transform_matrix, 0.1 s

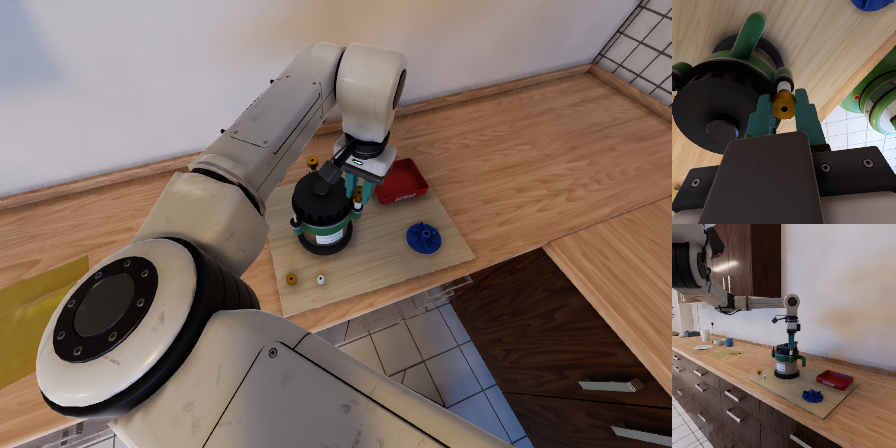R 806 54 198, 0 0 -100, -69 -72 0, 25. Base. Head -14 59. Camera 508 178 601, 50 -13 -86, -25 -97 0
matrix: 0.721 -0.693 0.000 0.806 -0.693 -0.721 0.000 0.054 0.000 0.000 -1.000 0.198; gripper: 0.025
base: 0.000 0.000 0.000
head: -0.250 1.026

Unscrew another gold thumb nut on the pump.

matrix: 0.973 -0.231 0.000 0.806 -0.231 -0.973 0.000 0.054 0.000 0.000 -1.000 0.198; gripper: 0.000
head: -0.248 1.025
